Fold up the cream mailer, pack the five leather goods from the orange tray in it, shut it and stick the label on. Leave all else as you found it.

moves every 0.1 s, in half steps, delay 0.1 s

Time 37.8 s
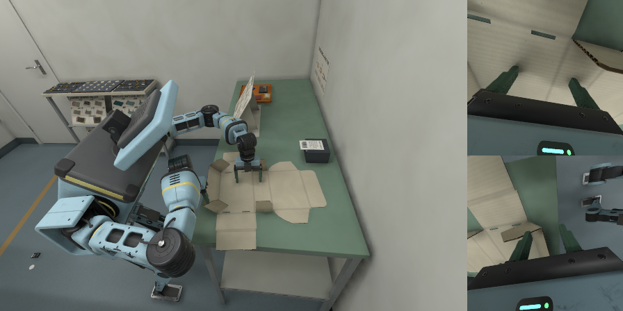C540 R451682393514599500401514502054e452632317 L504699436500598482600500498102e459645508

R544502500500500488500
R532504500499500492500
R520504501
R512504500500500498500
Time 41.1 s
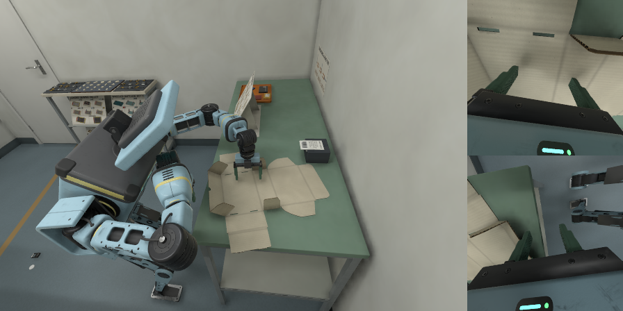C540 R438678394506600499400506502055e452630319 L504694436500598482600500498102e459643509

R502502500
hold
hold
hold
R532500486501492496500e492498473 L504508501500492500500
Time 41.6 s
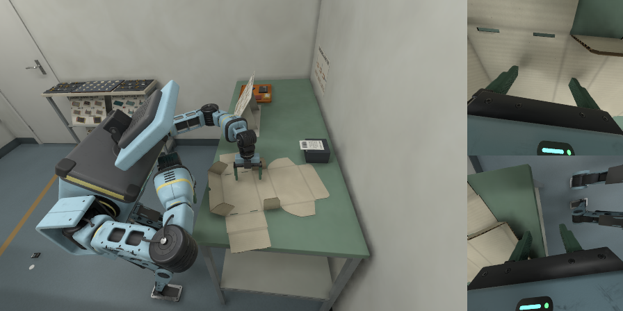C540 R438680394506600499400506502055e452631319 L504695437500598482600500498102e459643509

R566500472501484494500 L508516501500484500500
R579502464501480494500 L510518499500480500500
R573504467501482494500 L510520501502482500500
R545510482501488494500 L506520501500490500500
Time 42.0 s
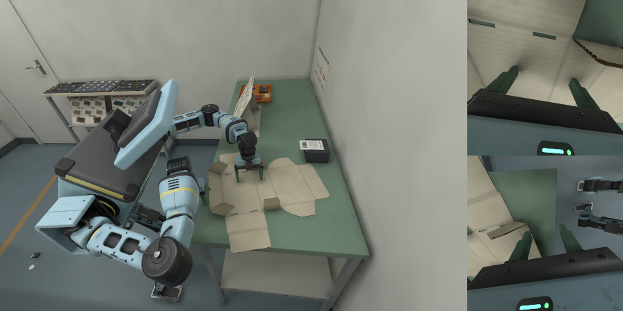C540 R452680387510600501401510491055e450632311 L506698437502598483600500509102e459644509

R517518496 L500524500500496500500
R512514502500500498500 L500528502
R524506503501500496500 L500534502
R542498506501500492500
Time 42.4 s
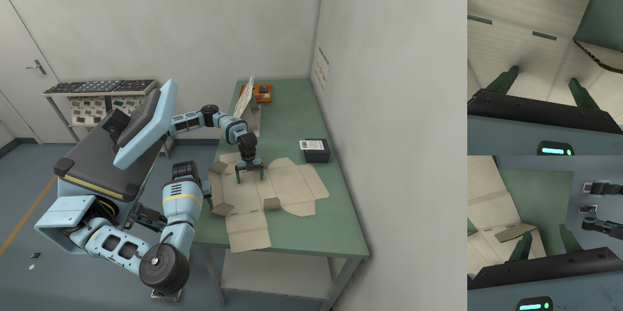C540 R457682386512599502402513487055e449635308 L506699437503598482599500512102e459645508

R554496507502500488500
R552500507502500488500
R544504506501502490500
R532506504503500494500
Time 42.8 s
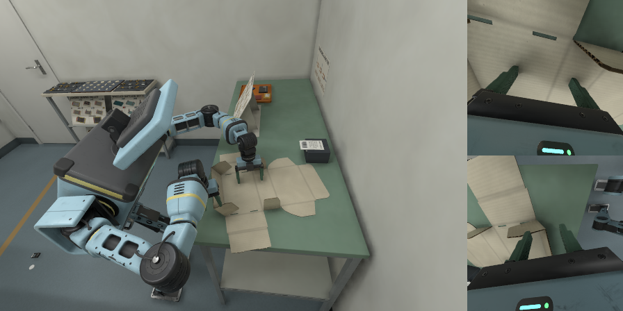C540 R465681387520598502403520487055e449635309 L506699437502598483599500512102e459645508

R520506503503500496500
R510506501
hold
hold
R528504504501500494500
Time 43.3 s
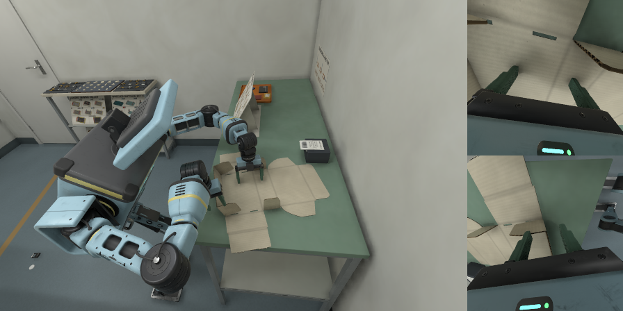C540 R469682388524597504404524488055e449636309 L506699437502598483599500512102e459645508

R552506507502500486500
R559502508502500482500
R555498513502500482500e503492506
R536498535505500495500
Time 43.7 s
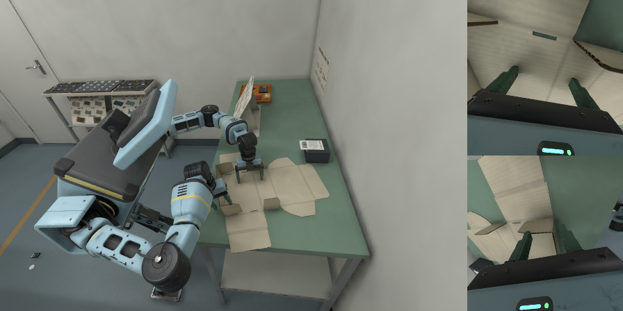C540 R476682388530595504406531488055e449636310 L506699437502598483599500512102e459645508

R516502561507500509500
R503522581511498522500
R497546586514498530500
R498566562516498532500
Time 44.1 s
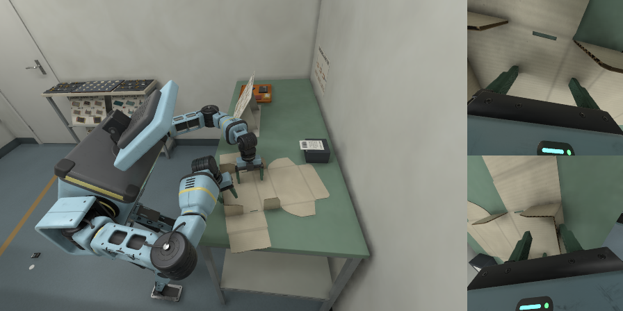C540 R481682397530595508406531489056e453637319 L506699437502598483599500512102e459645508

R503576535514496532500
R506572513508496531500
R509562505501496526500
R510548503498498512500 L498534500
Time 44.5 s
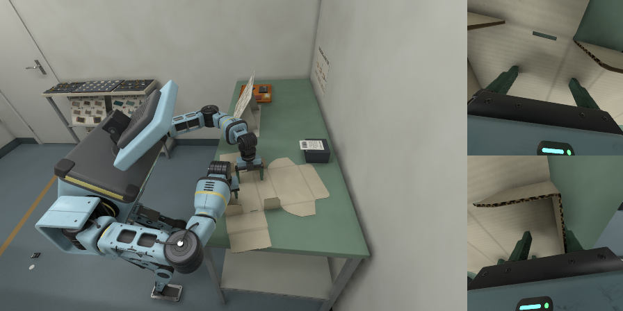C540 R480697408502598518401504488056e455648325 L506699437502598483599500512102e459645508

R508530499
R508532499500500502500
hold
hold
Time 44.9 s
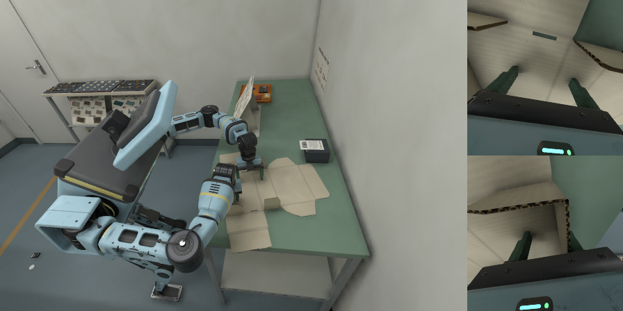C540 R480700409498598518401500487056e455650327 L506699437503598483599500512102e459645508

R508530499 L506518501
R508528499 L512502502
L515486506510500501500
L521474511518500502500
R502528498 L550474521522500503500
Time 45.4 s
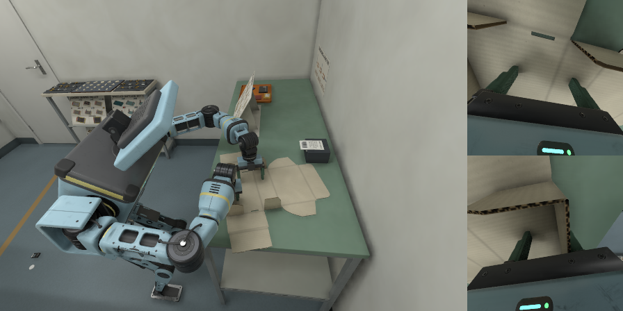C540 R481700409498598518401501487056e455650327 L508697437502599486599500512102e460644507

L578484538522500503500
L563494555
L530500566504500501500e491490521
L507502570
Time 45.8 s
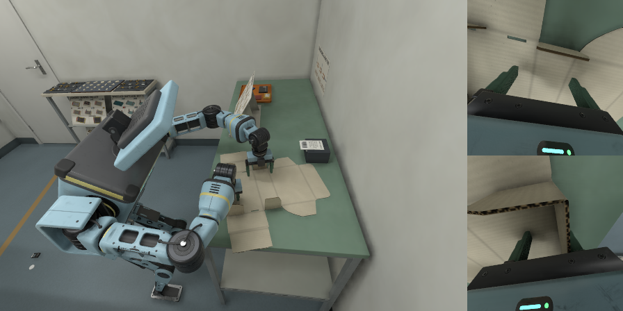C540 R481700409499598518401501487056e455650327 L519693445500600500599500512102e464640499

L498502560
L499504538
L502504516
L503504504
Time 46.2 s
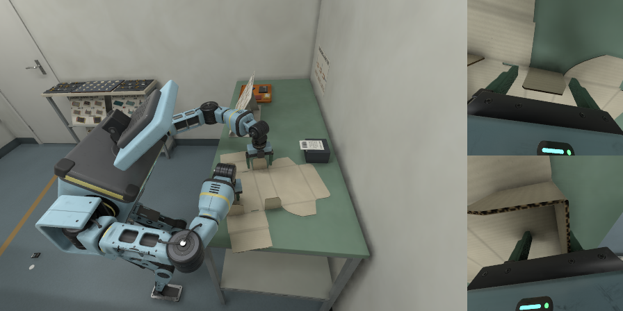C540 R481700409499598518401501487056e455650327 L519693457501600500599499513102e460639507

hold
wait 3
L506506501
L508506501
hold
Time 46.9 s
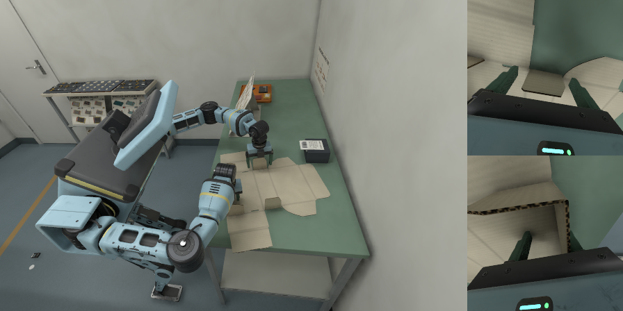C540 R481700409499598518401501487056e455650327 L520693458501600500599499512102e460640507

hold
L493504495
L483504490502498502500
L483498492499498506500
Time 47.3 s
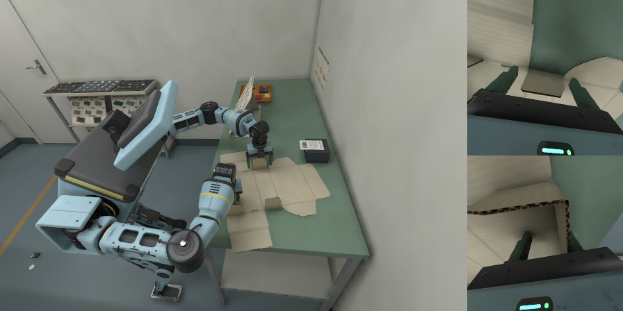C540 R481700409499598518401501487056e455650327 L519693457501600500599499512102e460640507

L488490496499500510500
L490480499498500512500
L488474498498500514500
L484472498498500514500
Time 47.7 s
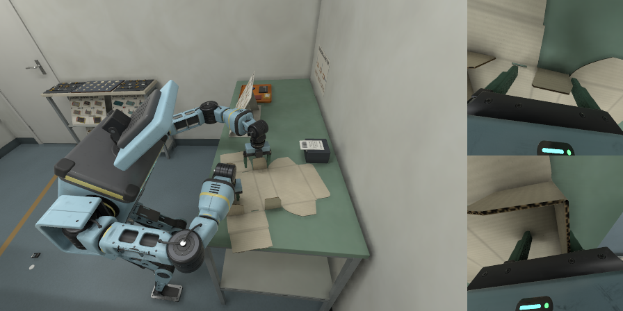C540 R481700409499598518401501487056e455650327 L516691456496600500599504513103e460639507

L480470497498500512500
L471472494
L464476495
L458482495
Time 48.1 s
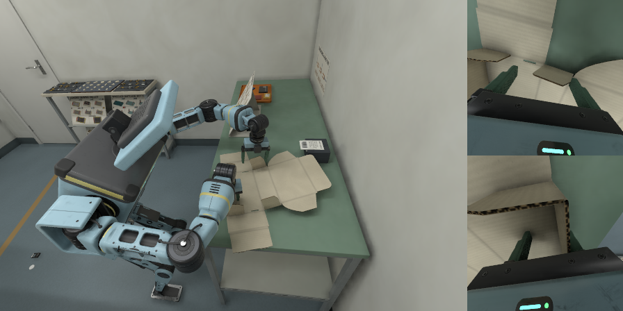C540 R481700409499598518401501487056e455650327 L513684456490599499599510514104e460636507

L456486494
L452494494
L448500493
L446508493
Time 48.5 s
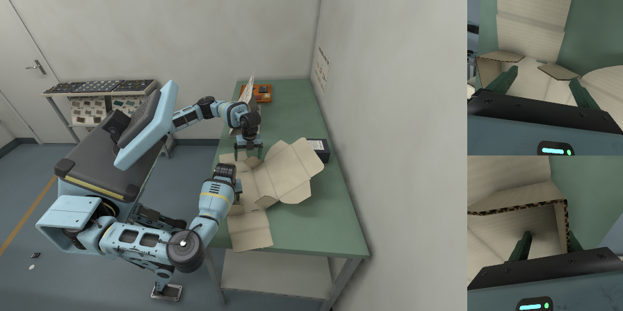C540 R481700409499598518401501487056e455650327 L503678455491600499599509513104e457634512

L448516495e487500521
L454526496500500500500
L462534497501500494500
L476534499501500492500
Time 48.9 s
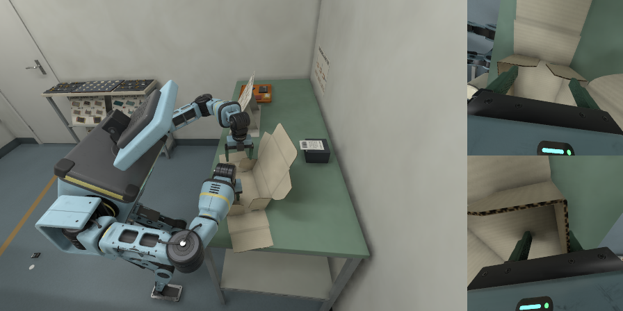C540 R481700409499598518401501487056e455650327 L493677453493600499599507513102e453633517

L488532500501500494500
L496528499500500500500
L502524502
hold
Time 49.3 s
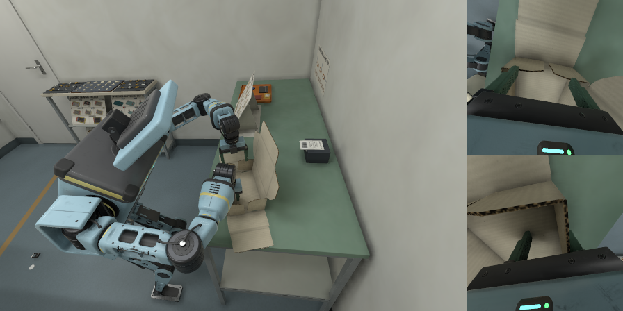C540 R481700409499598518401501487056e455650327 L489680453503600500599497513102e451634520

L504522503
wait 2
L506524503499500508460
L506526503499498508460
L506524503499498508460
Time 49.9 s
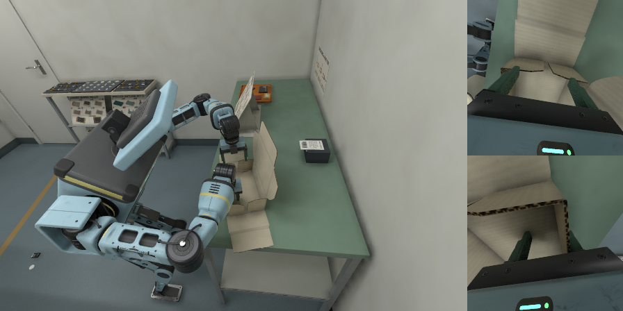C540 R481700409499598518401501487056e455650327 L489680453503600500599497514090e451634520

hold
hold
hold
hold
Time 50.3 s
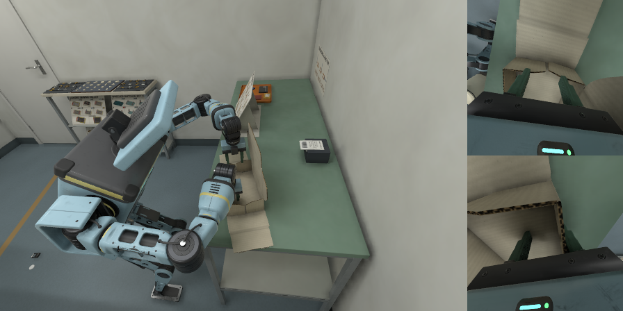C540 R481700409499598518401501487056e455650327 L489681453500600500599500514058e452634520

R500524498 L506518503
R500520498 L506520503
R498506498
R494488497
R490448497
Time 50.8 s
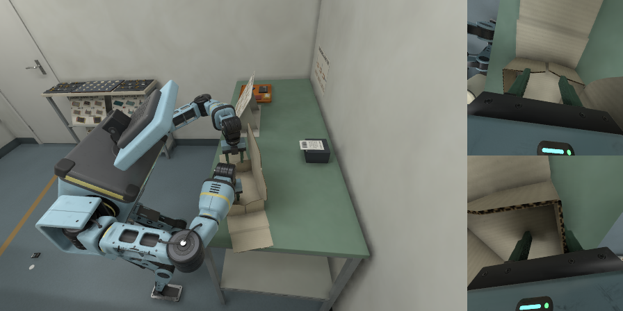C540 R481700409498598518401501487056e455650327 L489681453499600500599501514058e452634520

R492408497 L506520503
R495394495
R499404492
R501442494
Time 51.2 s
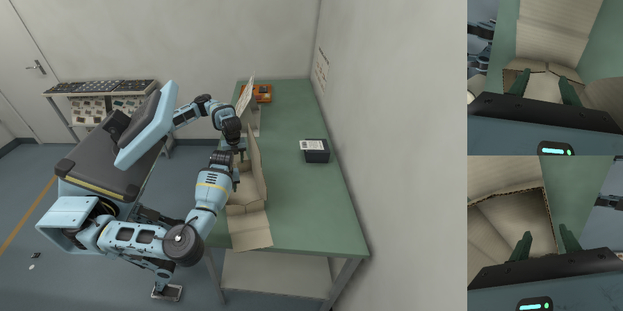C540 R479680408497598518401499487055e456642327 L489681453499600500599501514058e452634520

R502482498
hold
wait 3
R504504501
R506506501
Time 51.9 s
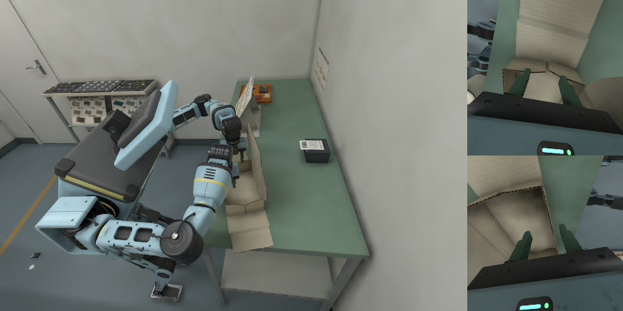C540 R479675407496598517401499487055e455638327 L489681453499600500599501514058e452634520

R506504501
hold
hold
R510496473498484498460
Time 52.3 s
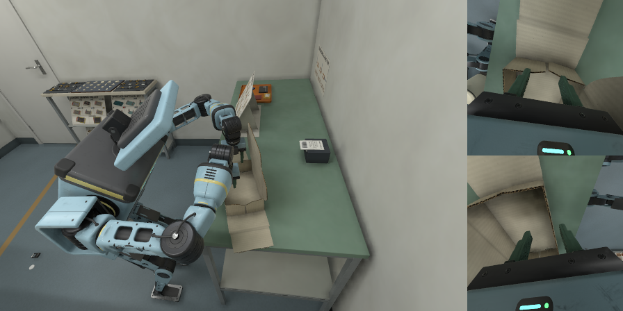C540 R479676407496598517401499487055e455638327 L489681453499600500599501514058e452634520

R515490448498470498460 L506522503
R519488436498464498460
R521492436497462496463e489492462
R522496438497464496500e487490462
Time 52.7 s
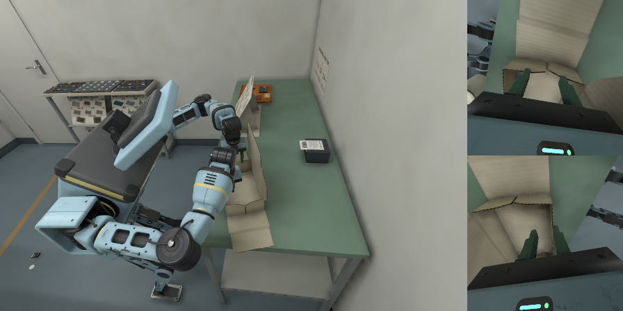C540 R481674400495599516404500473030e454638321 L489681453499600500599501514058e452634520

R522498438496464497500e488500466
R526504441498464498500e490506470
R528510441498464498500e486506466
R528512441497464496500
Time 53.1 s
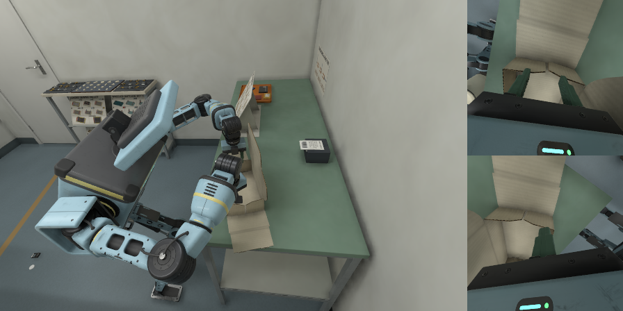C540 R485673386494599512415502447000e451638313 L489681453500600500599501514058e452634520

R528514439497462496500
R530514439497462496500
R530514439497464496500
R528514441496464497500
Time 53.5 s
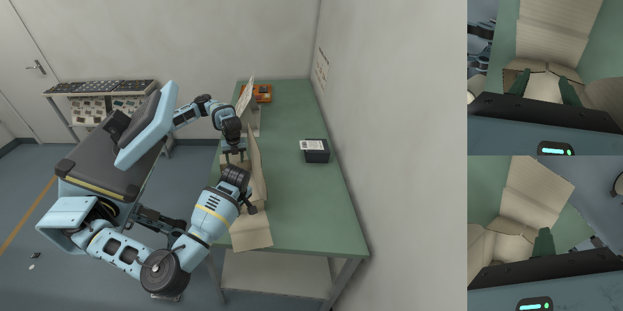C540 R491676371495599509436503423000e448639307 L489681453499600500599501514058e452634520

R528514441496464497500
R530514441499464496500
R530514441499464496500
R527518445497462496500
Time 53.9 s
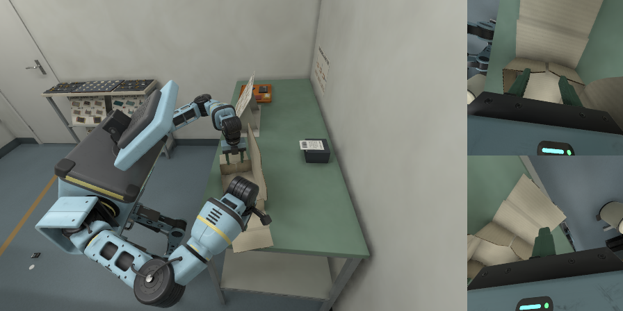C540 R496678357496600506459503409000e445640302 L489681453499600500599501514058e452634520

R524524455496462497500
R523536467496464497500
R519548478497464496500
R513558490497464496500
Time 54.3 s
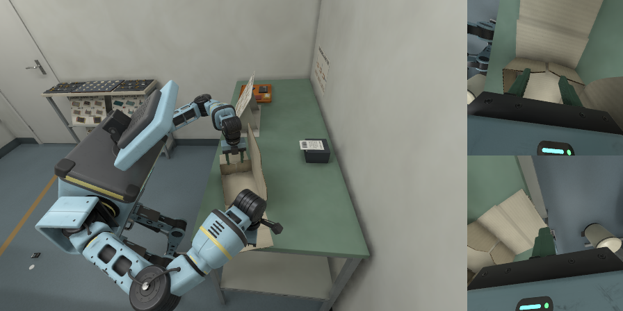C540 R501683347497600502487502401000e444642299 L489681453499600500599501514058e452634520

R510564497499466496500
R508566501498476498500
R506560501498488498500
R504538503
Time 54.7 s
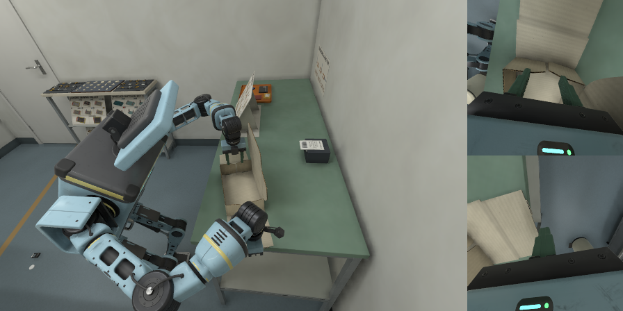C540 R503697345499600500511500401000e443648298 L489681453499600500599501514058e452634520

R502520500
hold
hold
hold
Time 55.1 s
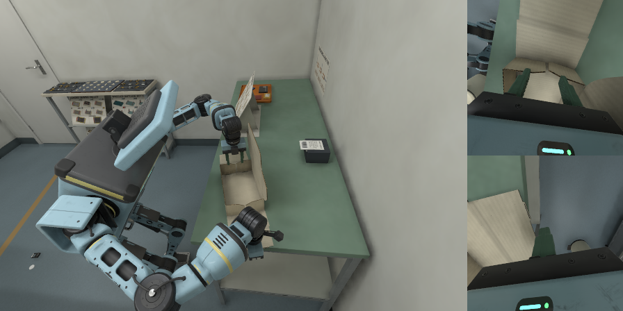C540 R503702346500600500512500401000e443651298 L489681453499600500599501514058e452634520

hold
hold
R502500500
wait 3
R503500506
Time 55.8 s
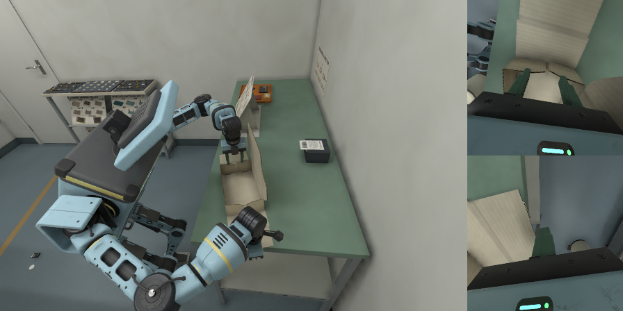C540 R503701346500600500512500401000e443651298 L489681453499600500599501514058e452634520

R503498510
R500498516
R500498518
R500494512504498501500
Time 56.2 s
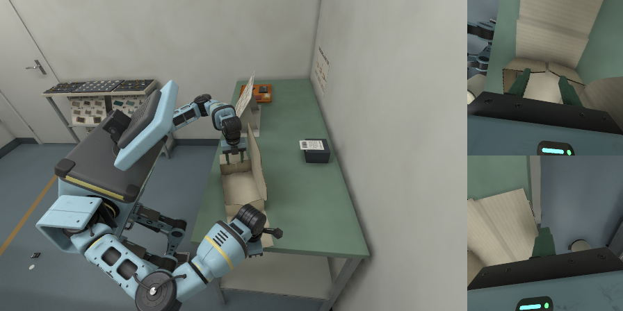C540 R503701347500600500512500401000e443650299 L489681453499600500599501514058e452634520

R503488506510498501500
R501482508522500505500
R501476510533500506500
R500470516538500505500
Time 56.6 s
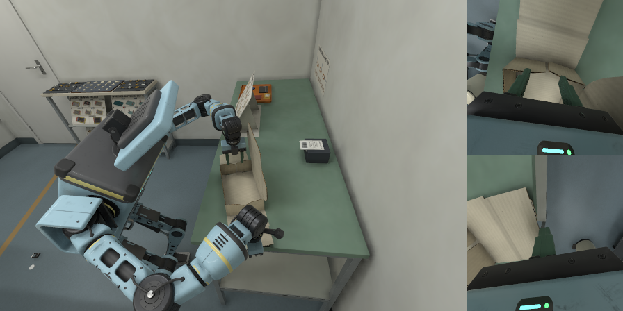C540 R502697349498599511512511401000e443650297 L489681453499600500599501514058e452634520

R499464522540500505500
R498462532540498505500e491504489
R497466540540498505500
R495474550536498505500
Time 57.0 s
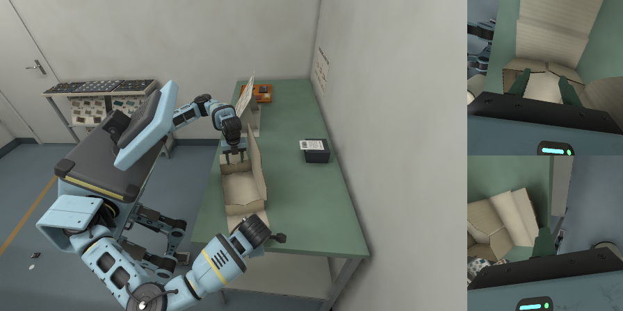C540 R502689353495592538511538408000e440652294 L489681453499600500599501514058e452634520

R495490554531500506500
R497520550529500506500
R499554538527500506500
R500562528520500503500
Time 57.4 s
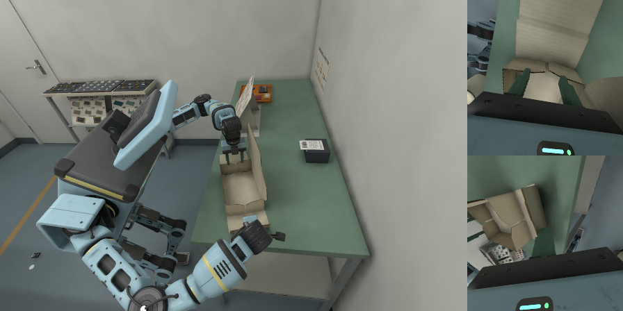C540 R501687361493582556510557418000e439656294 L489681453500600500599500514058e452634520

R499552520510500501500
R499530520
R500506518
R499484524
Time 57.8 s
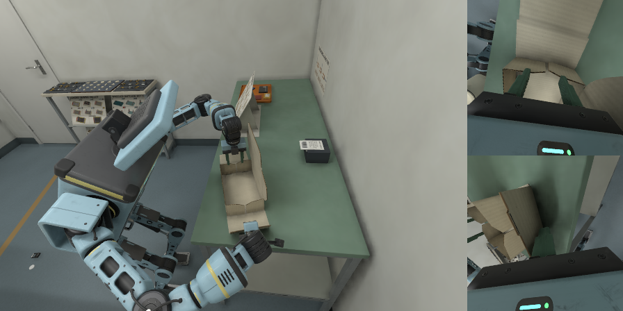C540 R500697365492577564509564424000e438663294 L489681453499600500599501514058e452634520

R498468530
R497456536
R496452542
R495456550
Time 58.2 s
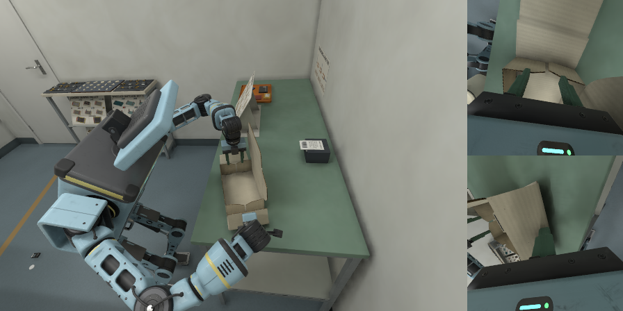C540 R500691370492577564509564424000e439661296 L489681453499600500599501514058e452634520

R496464548
R498480532
hold
R503504504
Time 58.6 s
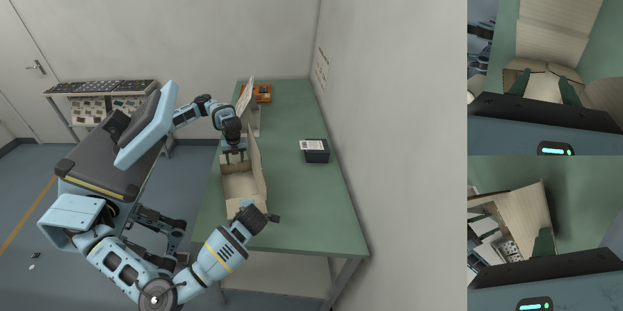C540 R499682378492577564509564424000e443658299 L489681453500600500599501514058e452634520

Re500494498
hold
hold
R504504503500500500540
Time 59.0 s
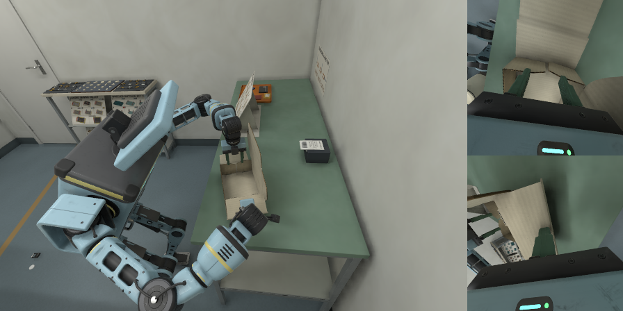C540 R499682378492576564509564424000e443657299 L489681453500600500599500514058e452634520

R504504503500500500540
R504504503500500500540
R504504501500500500540
R504504501498500500528
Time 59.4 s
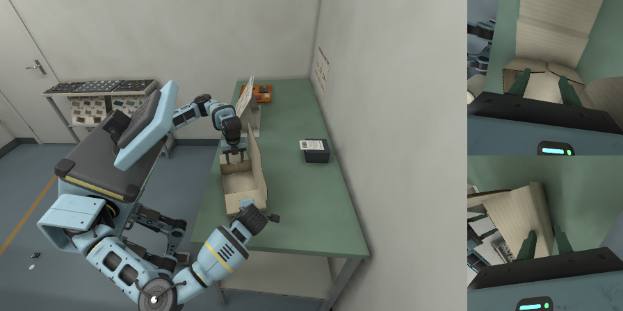C540 R499682379491576564510565424043e443657299 L489681453500600500599500514058e452634520

R504502501
hold
hold
R501502506
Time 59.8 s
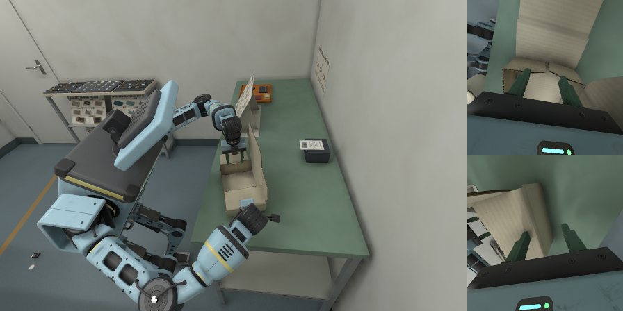C540 R499683379492577564510564424064e443657299 L489681453500600500599500514058e452634520

R498500528502500500500
R495498552504500501500
R494494560
R494492558498500502500
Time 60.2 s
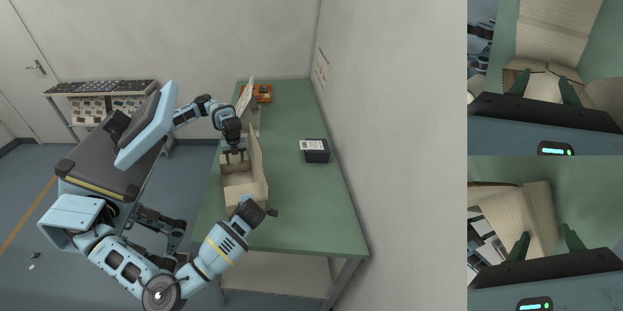C540 R498682386492575565510566425064e444658302 L489681453500600500599500514058e452634520

R495492552494500501500
R496496542492500499500
R497506526482500498500
R494520513470500496500
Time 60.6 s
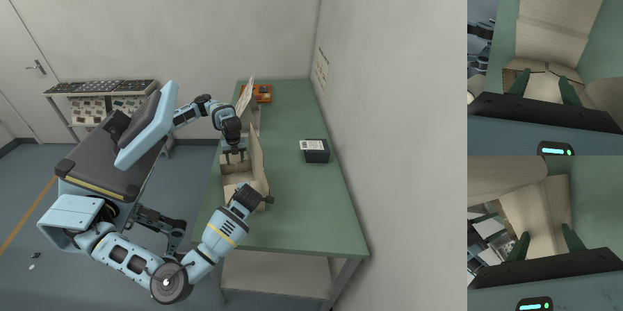C540 R496680395492579561510562422064e448656308 L489681453500600500599500514058e452634520

R487530506464500501500
R482534502463500507500
R478536497462498511500
R477534491464496515500
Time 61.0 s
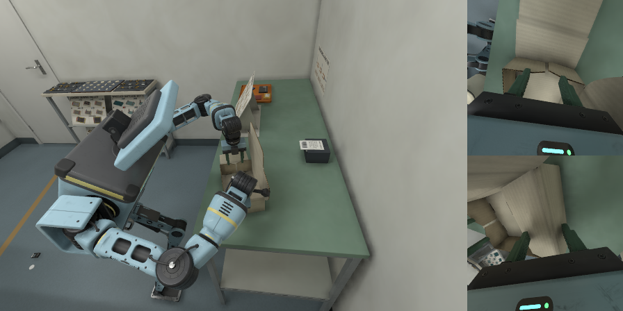C540 R493686397490592539509539409064e452650315 L489681453500600500599500514058e452634520

R476534485465496518500
R476530481465494520500
R479522479467492522500
R478516481471492522500e511484542
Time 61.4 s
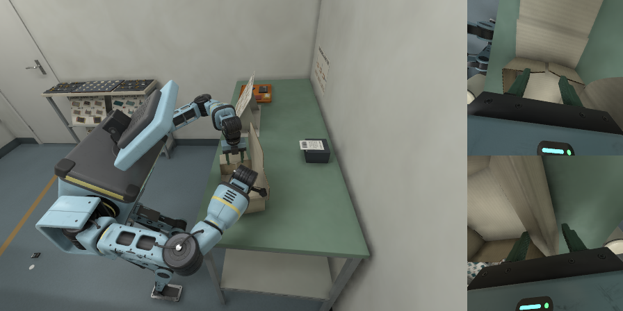C540 R487692393476596514509516402064e455647323 L489681453500600500599500514058e452634520

R480514481474492527500e509476541
R484510484478494527500e507474541
R491506491486496516500e505484527
Re501494508
